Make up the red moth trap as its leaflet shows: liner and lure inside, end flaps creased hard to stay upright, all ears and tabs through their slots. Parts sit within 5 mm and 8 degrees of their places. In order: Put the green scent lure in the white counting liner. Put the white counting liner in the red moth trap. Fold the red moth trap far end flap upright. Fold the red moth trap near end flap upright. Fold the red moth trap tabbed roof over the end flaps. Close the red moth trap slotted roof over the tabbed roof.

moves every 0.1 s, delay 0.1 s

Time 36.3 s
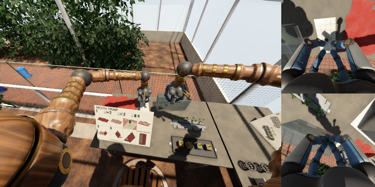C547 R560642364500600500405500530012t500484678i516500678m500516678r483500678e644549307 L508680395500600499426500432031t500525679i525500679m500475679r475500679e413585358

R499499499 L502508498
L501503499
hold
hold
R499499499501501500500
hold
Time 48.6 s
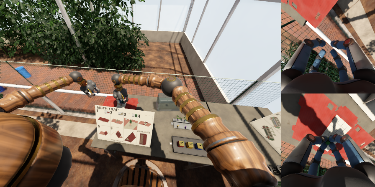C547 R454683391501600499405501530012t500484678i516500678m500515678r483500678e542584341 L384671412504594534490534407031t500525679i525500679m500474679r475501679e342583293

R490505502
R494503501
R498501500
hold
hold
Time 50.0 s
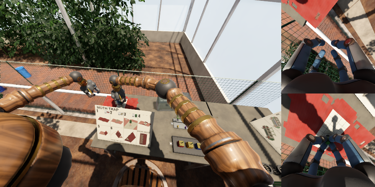C547 R449686393500600500405500530012t500484678i516500678m500515678r483500678e534586338 L384671412504594534490534407043t500532681i533500682m500469681r467500682e342583293

Rt499509495i495500497 Lt500558495i581500479m500437494r410500472
Lt500536492i555500474
Lt500516495
Lt500507497i514500489r493500494
Lt500504499i506500494
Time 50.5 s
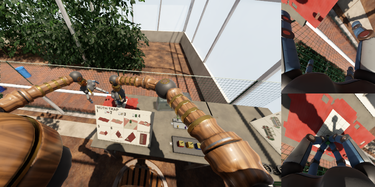C547 R449686393500600500405500530012t500484678i516500678m500515678r483500678e534586338 L384671412504594534490534407195t500608680i640500663m500393680r357500661e342583293

Lt500501500i503500497
Lt500495501m500501500
Lt500486500m500507499
R501501498 Lm500511500
R502504499 Lt500490499m500511499
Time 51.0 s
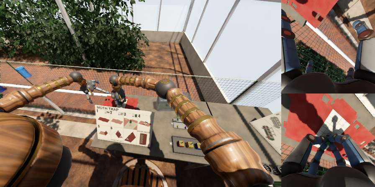C547 R449686393500600500405500530012t500484678i516500678m500515678r483500678e534586338 L384671412504594534490534407193t500605680i642500661m500393679r354500658e342583293

R502506499 Lt500494500m500511500
R501506499 Lt500494500m500511500
R501506498 Lt500495500m500512500
R501505498 Lt500494500m500512500
R501505499 Lt500493500m500512500
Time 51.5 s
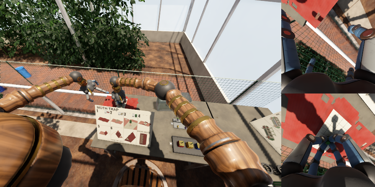C547 R449690393500600500405500530012t500484678i516500678m500515678r483500678e534588338 L384671412504594534490534407161t500592679i642500661m500411679r354500658e342583293

R501505499 Lt500493500m500512500
R501504498 Lt500492500m500512500
R500502499 Lt500492500m500512500
R500500499 Lt500492500m500512500
Lt500492500m500512500
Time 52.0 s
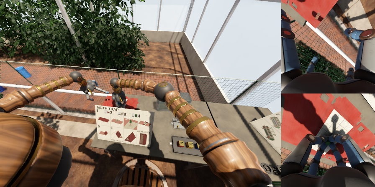C547 R449693393500600500405500530012t500484678i516500678m500515678r483500678e532590337 L384671412504594534490534407132t500581679i642500661m500429679r354500658e342583293

Rt499508496i496501498m499487493r505501498 Lt500492500m500512500
Rt500503498i498500499m500495497r502500499 Lt500491500m500512500
Rt500499500i501500500m500501500r499500500 Lt500489500m500512500
Rt500499500 Lt500488500m500512499
Rt500498500i502500500m500501500r498500500 Lt500488500m500512494
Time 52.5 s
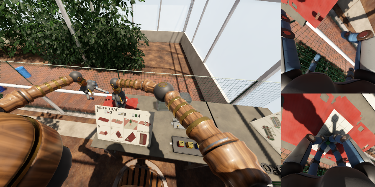C547 R449693393500600500405500530014t500483678i517500678m500516678r483500678e532590337 L384671412504594534490534407101t500567679i642500661m500446679r354500658e342583293

Rt500498500i502500500m500502500r498500500 Lt500488500m500512490
Rt500495500i505500500m500505500r495500500 Lt500488500m500511487
Rm500506500 Lt500488497m500512489
Rt500496500i504500501 Lt500488491m500511493
Rr498500501 Lt500489489m500511497
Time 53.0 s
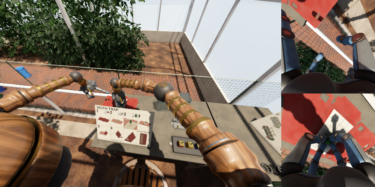C547 R449693393500600500405500530023t500478678i521500678m500521678r478500678e532590337 L384671412504594534490534407064t500548678i642500661m500465666r354500658e342583293

Ri502500501m500502500 Lt500488487m500510499
Lt500488492m500505500
Lt500491495m500505500
Lt500494499m500504500
Lt500496500
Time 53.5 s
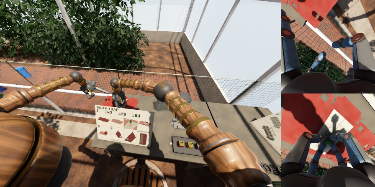C547 R449693393500600500405500530028t500476678i524500679m500524678r476500679e532590337 L384671412504594534490534407033t500529663i642500661m500477663r354500658e342583293

Lt500496500
Lt500495500
Lt500494500
R501500498 Lt500498498i503500497m500503498
R501502498 Lt500497497i499500500m500506496r503500503
